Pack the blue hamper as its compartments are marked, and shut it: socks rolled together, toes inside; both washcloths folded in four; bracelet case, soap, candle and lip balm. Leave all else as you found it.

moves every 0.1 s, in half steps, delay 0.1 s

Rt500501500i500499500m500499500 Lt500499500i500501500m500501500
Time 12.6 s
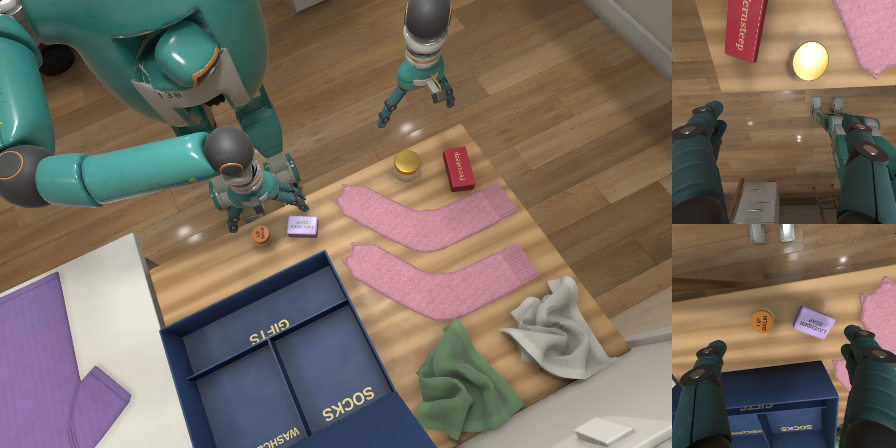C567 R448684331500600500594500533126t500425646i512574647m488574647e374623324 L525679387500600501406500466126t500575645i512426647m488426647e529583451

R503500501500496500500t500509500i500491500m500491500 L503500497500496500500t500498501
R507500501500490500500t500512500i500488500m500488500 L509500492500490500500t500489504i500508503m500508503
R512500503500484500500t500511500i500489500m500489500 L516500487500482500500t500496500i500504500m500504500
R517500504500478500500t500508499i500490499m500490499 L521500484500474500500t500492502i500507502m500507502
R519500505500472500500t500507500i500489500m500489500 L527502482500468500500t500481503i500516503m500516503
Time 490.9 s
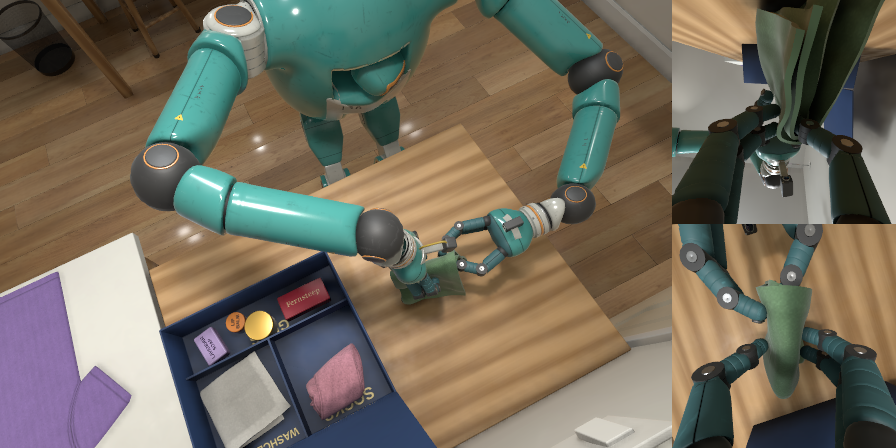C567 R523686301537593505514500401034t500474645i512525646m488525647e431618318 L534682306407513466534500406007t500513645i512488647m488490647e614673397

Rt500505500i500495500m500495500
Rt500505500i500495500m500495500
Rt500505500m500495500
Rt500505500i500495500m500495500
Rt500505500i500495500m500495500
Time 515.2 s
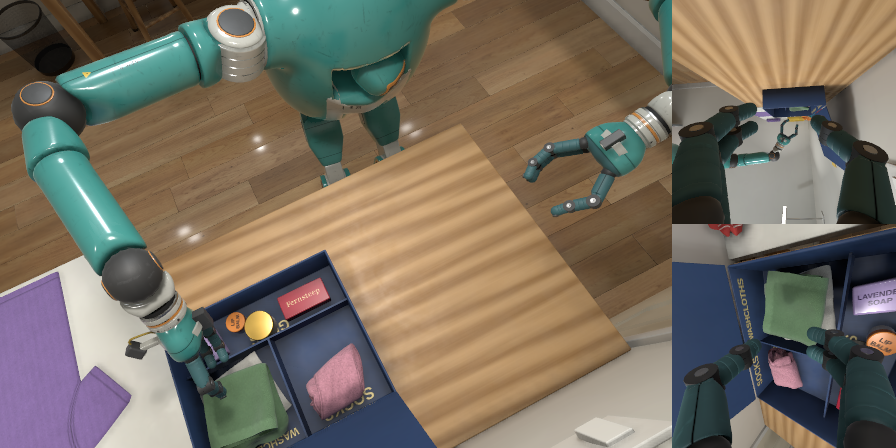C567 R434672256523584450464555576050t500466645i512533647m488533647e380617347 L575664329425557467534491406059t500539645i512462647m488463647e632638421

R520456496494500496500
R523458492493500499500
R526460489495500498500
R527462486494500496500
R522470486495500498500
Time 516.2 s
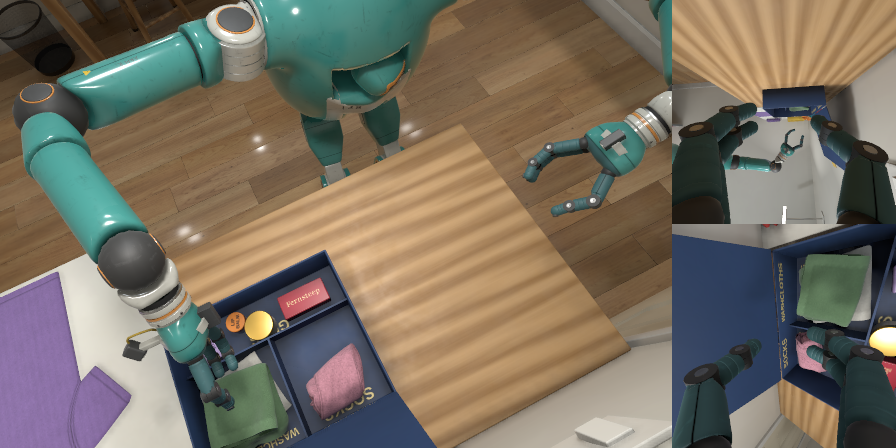C567 R443656253526578444466562571050t500466645i512533647m488533647e383615345 L575664329425557467534491406059t500539645i512462647m488463647e632638421

hold
R504486500t500495500i500505500m500505500
R509468501497502499500
R515450500497504497500e508484499
R519438498495504498500
R523432492495504498500
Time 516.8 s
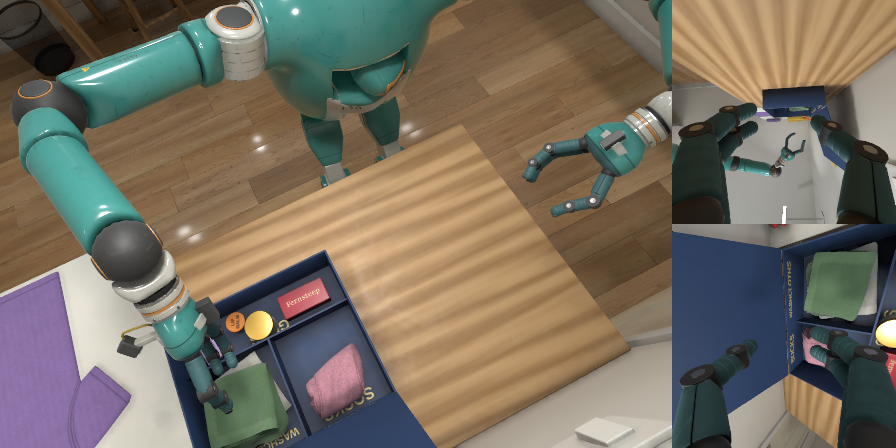C567 R446648253526577442469564570059t500461645i512537647m488538647e384614344 L575664329425557467534491406059t500539645i512462647m488463647e632638421

R526434489495504498500
R528436484495504498500
R531438480493506499500
R534440477492506497500
R534444472492506497500
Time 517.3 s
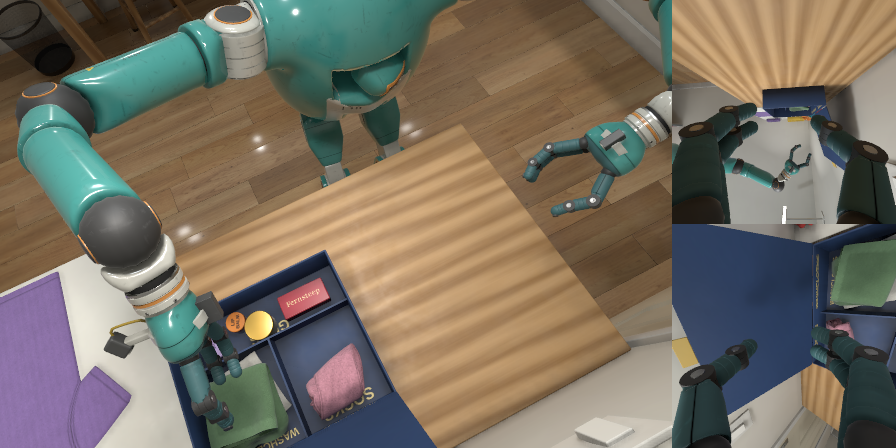C567 R453630248525573436473568568060t500461645i512538647m488538647e390610339 L575664329425557467534491406059t500539645i512462647m488463647e632638421

R536448467492506497500
R536454463495508498500
R538460457495508498500
R540466450496506500500e565480470
R540472446496506500500
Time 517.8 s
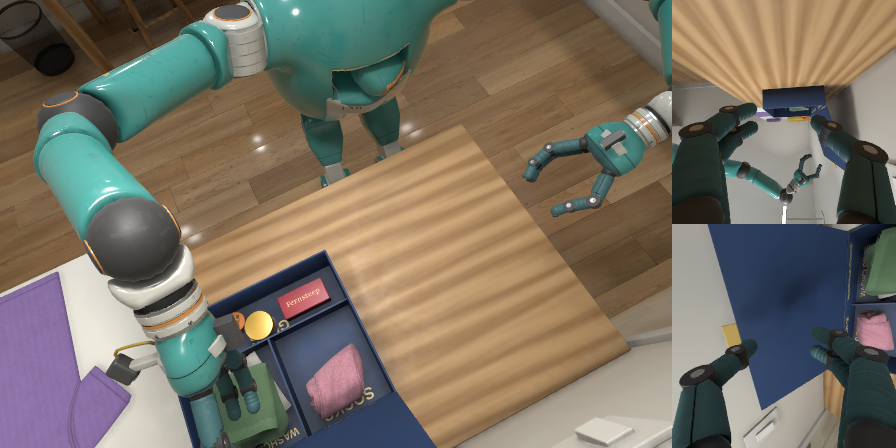C567 R463617238523569431479572566060t500461645i512538647m488538647e403606331 L575664329425557467534491406059t500539645i512462647m488463647e632638421

R538474447495508498500
R529484455496506500500
R521488467496504500500
R511494484 L500498500
hold
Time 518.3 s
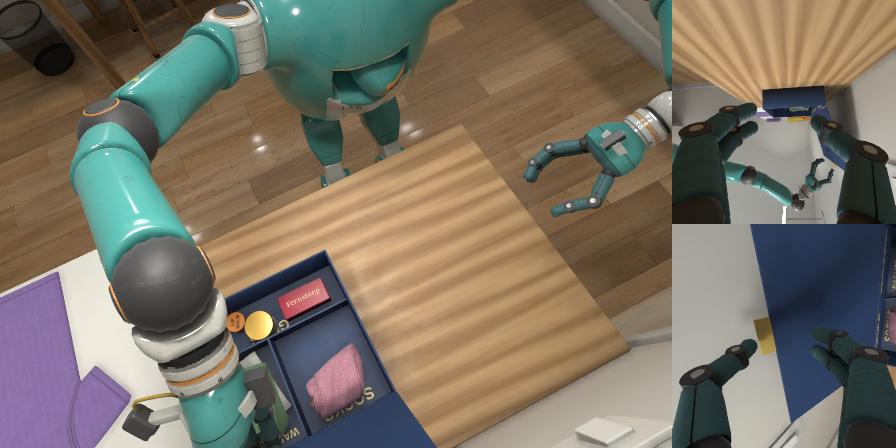C567 R471612226520567428482574565060t500461645i512538647m488538647e421603325 L575664329425557467534491406059t500539645i512462647m488463647e632638421

hold
hold
hold
R502500495
R505500487
R509502481
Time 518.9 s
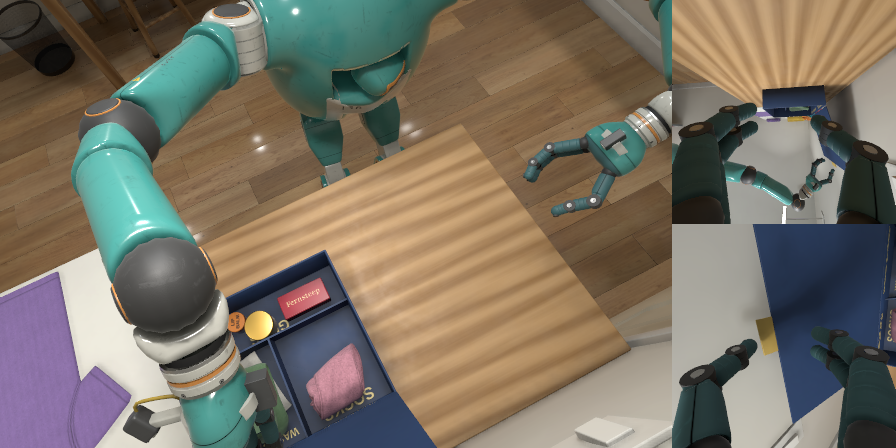C567 R471612226519567428483575564060t500461645i512538647m488538647e422603324 L575664329425557467534491406059t500539645i512462647m488463647e632638421

R510504478
R512506477
R510508478
R508516483
R504522489
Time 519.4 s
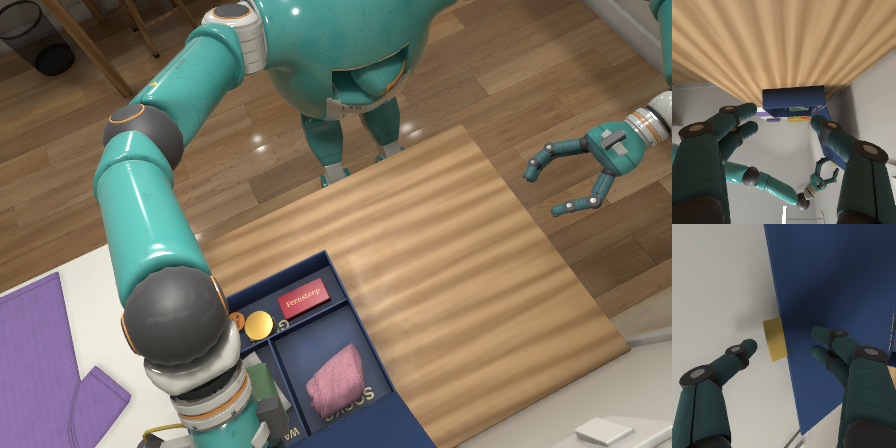C567 R474614220520567428482574564060t500461645i512538647m488538647e430604322 L575664329425557467534491406059t500539645i512462647m488463647e632638421

R502524495
R501524497
R499520498
R500516500
hold
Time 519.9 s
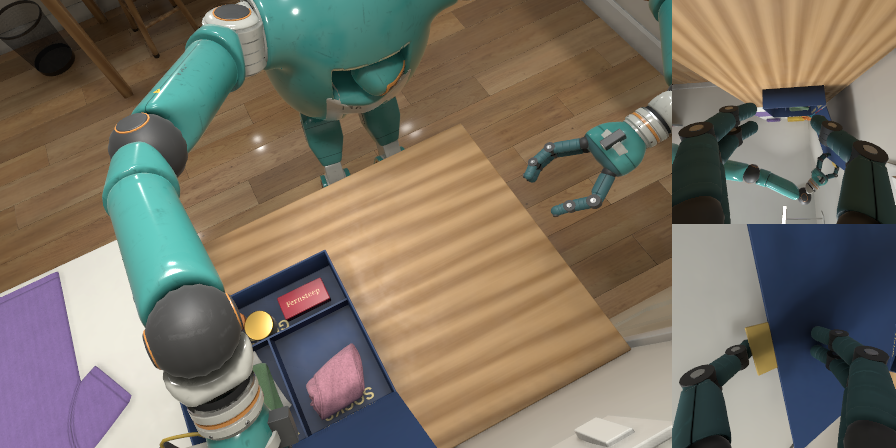C567 R475620218520567428482575564060t500461645i512538647m488538647e429607321 L575664329425557467534491406059t500539645i512462647m488463647e632638421

R500502500
hold
hold
R499498503t500504500i500496500m500496500
R499494507t500512500i500488500m500488500
R498492510t500503500i500498500m500498500
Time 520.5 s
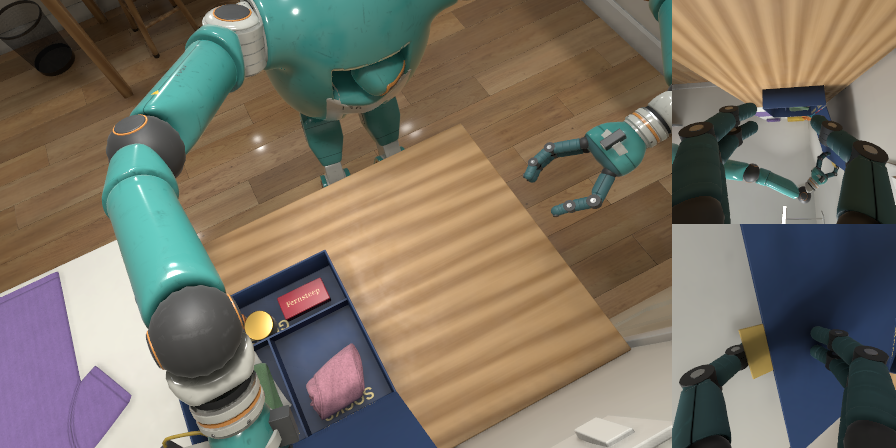C567 R475620219519567428483575564057t500462646i512536647m488537647e428608321 L575664329425557467534491406059t500539645i512462647m488463647e632638421

R496490511t500502499i500499499m500498499
R494490511503500501500t500504499i500498499m500494499
R491490515t500506499i500496499m500494499
R491490519e478488510
R490490522502498499500t500504500i500497500m500497500
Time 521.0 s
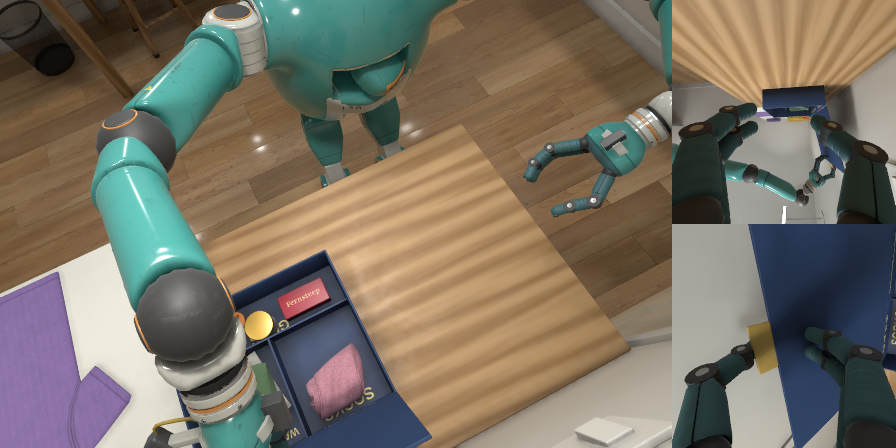C567 R473618222519568429482574565044t500469645i512530646m488530646e426606322 L575664329425557467534491406059t500539645i512462647m488463647e632638421

R491494515t500503500i500497500m500497500
Rt500503500i500497500m500497500
Rt500503500i500497500m500497500
R500500500t500503500i500497500m500497500
R498500505t500501500i500499500m500499500
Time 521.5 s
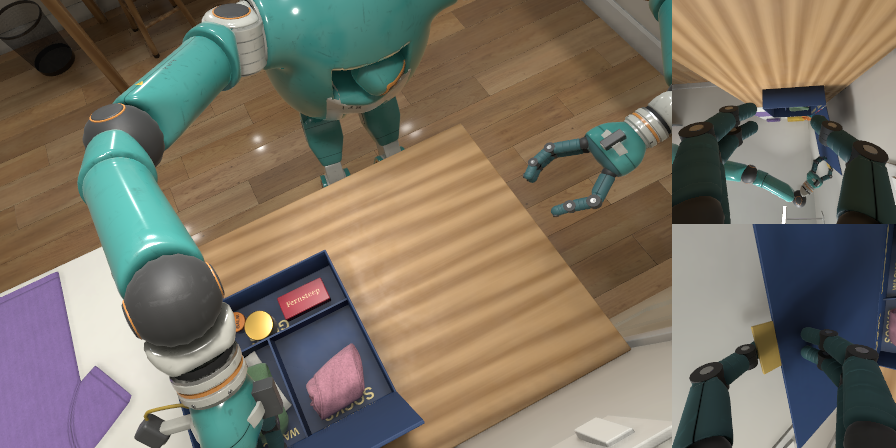C567 R472617225520568430482573566036t500473645i512526646m488526646e422605324 L575664329425557467534491406059t500539645i512462647m488463647e632638421

R495500509503500501500t500498500i500502500m500502500
R493500514t500495501i500504501m500504501
R491498519503500501500i500504501
R485496526m500503500
R482494534503498501500i500502500
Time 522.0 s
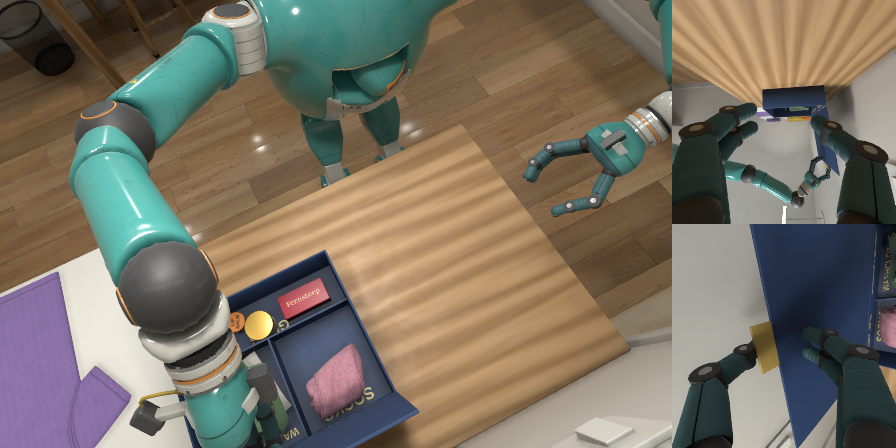C567 R470616229519570431481572567042t500470646i512529647m488529647e419605325 L575664329425557467534491406059t500539645i512462647m488463647e632638421

R481496537504498500500
R482498534
R483500531503500501500
R482500534505500502500
R481500537505498502500
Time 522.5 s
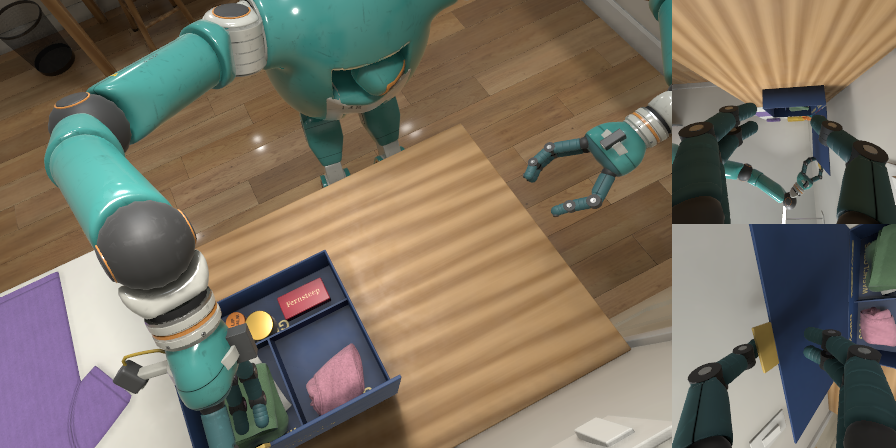C567 R465616238519571433480570569044t500469646i512530647m488530646e410604328 L575664329425557467534491406059t500539645i512462647m488463647e632638421

R480500535504498500500
R481502532504500500500
R483504531505498502500
R483504531505498502500
R483504531505498502500e479496516
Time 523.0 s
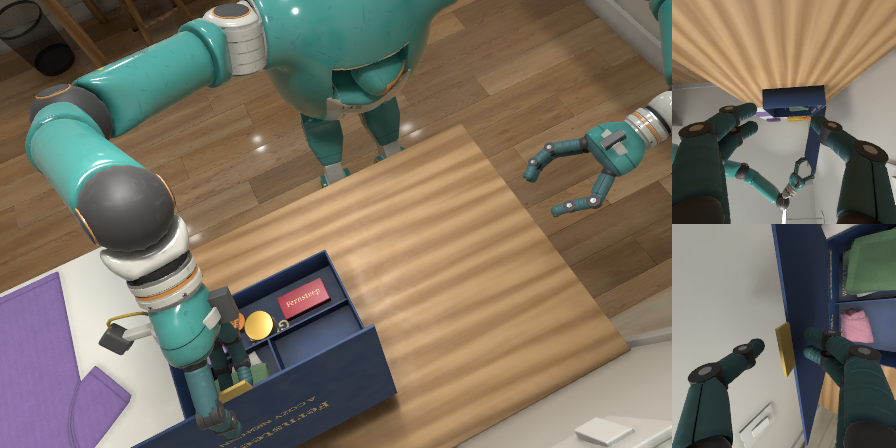C567 R460616248519574436478567571044t500469646i512530647m488530646e402605333 L575664329425557467534491406059t500539645i512462647m488463647e632638421

R483504531507498501500e479494518
R482504534507498501500
R481506537505496502500
R479508537503496501500
R477512543504496500500
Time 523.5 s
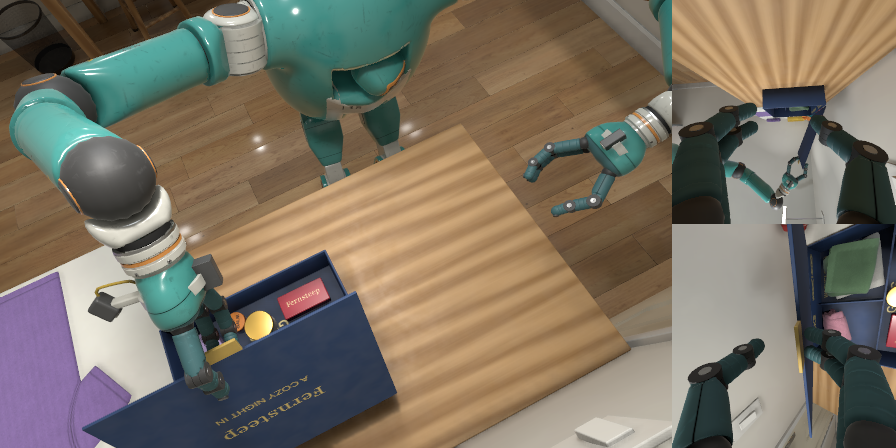C567 R455618257520577440475563573044t500469646i512530647m488530646e395604338 L575664329425557467534491406059t500539645i512462647m488463647e632638421

R476518550505494502500
R475526552505494502500
R476532552504494500500
R478536549504496500500
R480542544505496502500
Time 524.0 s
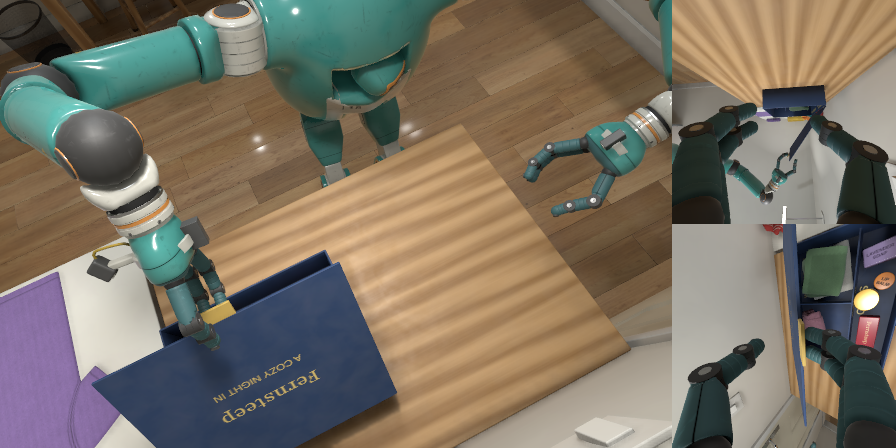C567 R448625271522580443471561574044t500469646i512530647m488531646e384608346 L575664329425557467534491406059t500539645i512462647m488463647e632638421

R481548541504494500500
R482550538503492501500m500499501
R484552538503492501500
R485554535502492499500
R484554533502492499500m500499500
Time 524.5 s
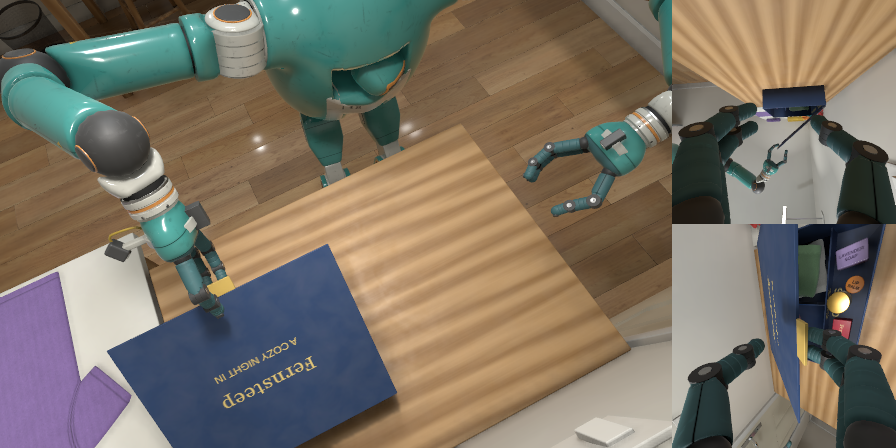C567 R443638282524581447466558574044t500469646i512531647m488531647e375611357 L575664329425557467534491406059t500539645i512462647m488463647e632638421

R486556532503490501500
R489558529501490502500i500499500
R489560524500492500500
R490558522502494499500e486512528
R492558521502494499500
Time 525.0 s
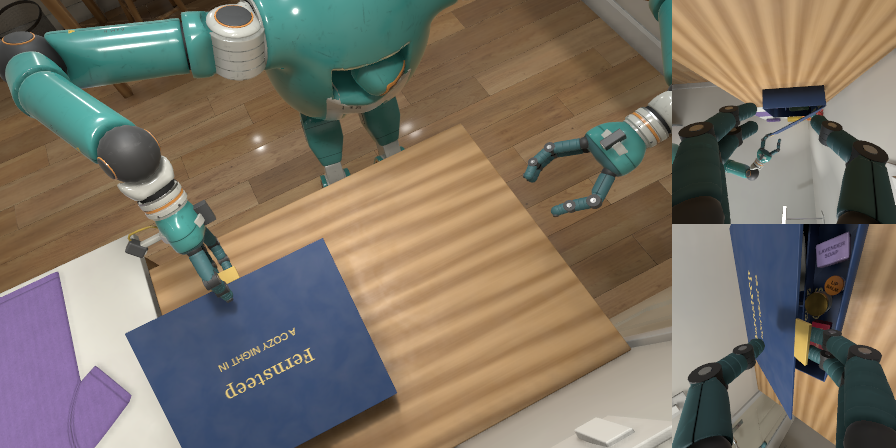C567 R440654290528582450460558571044t500469646i512531647m488530647e369614369 L575664329425557467534491406059t500539645i512462647m488463647e632638421

R495554518497494499500
R494554516497496499500
R494550511i500498500
R495546509499498498500i500498499m500500499
R497544508497496499500
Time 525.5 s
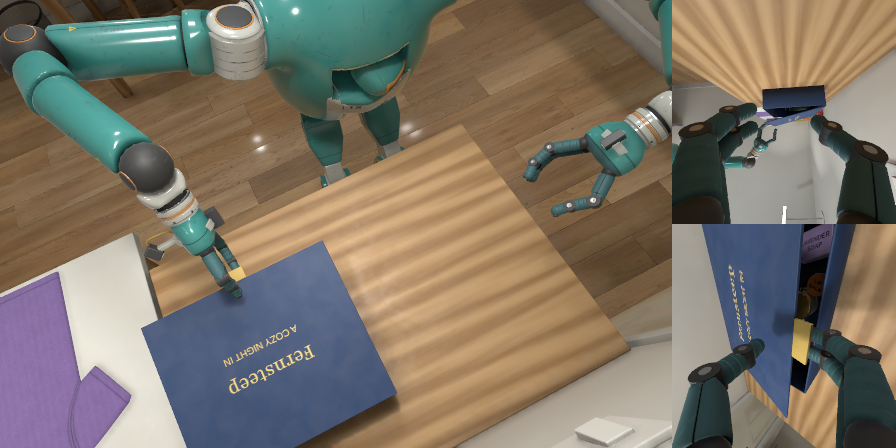C567 R438669294530581450458559569044t500469646i512530647m488530647e367615375 L575664329425557467534491406059t500539645i512462647m488463647e632638421

R498540505
R497534503499498498500
R499530503499498498500
R499526503
R501522502i500499500
